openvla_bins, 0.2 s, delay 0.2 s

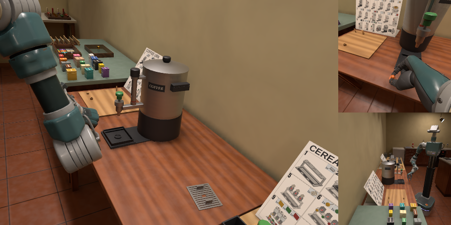R -358 49 1108, -36 53 77, 85 -14 50, 0, tips 15 35 125, 16 58 126, 7 44 64, -10 41 58, -21 41 53. Base. Camera 656, 12 -89 -45

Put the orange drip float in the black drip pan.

161 138 123 128 128 128 0 128 128 128 128 128 128 128 128 128 127 129 127 128 128 128 128 128 128
